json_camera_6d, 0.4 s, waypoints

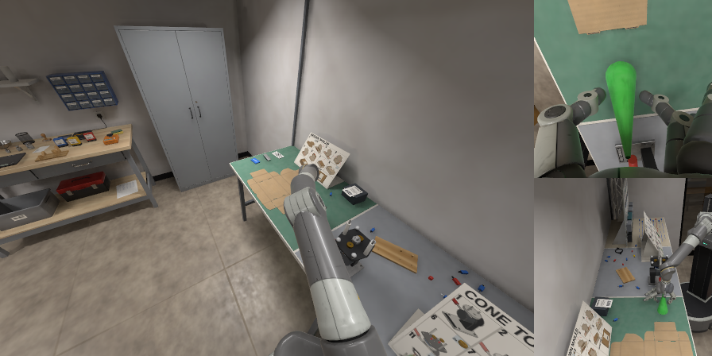R 219 191 1054, 4 78 63, 94 -24 23, 54, tips 0 -40 175, 30 125 157, 0 37 178, -30 121 161. Base. Camera 904, 0 -79 -62
{"arm": {"position": [0.219, 0.191, 1.054], "rotation": [-0.329, -0.584, 0.742, 0.943, -0.240, 0.230], "gripper": 0.054, "thumb": [0.000, -0.040, 0.175], "index": [0.030, 0.125, 0.157], "middle": [0.000, 0.037, 0.178], "ring": [-0.030, 0.121, 0.161]}, "base": [0.000, 0.000, 0.000]}

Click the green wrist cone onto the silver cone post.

{"arm": {"position": [0.218, 0.191, 1.054], "rotation": [-0.329, -0.585, 0.741, 0.943, -0.241, 0.229], "gripper": 0.040, "thumb": [0.000, -0.033, 0.175], "index": [0.030, 0.125, 0.157], "middle": [0.000, 0.028, 0.178], "ring": [-0.030, 0.124, 0.157]}, "base": [0.000, 0.000, 0.000]}
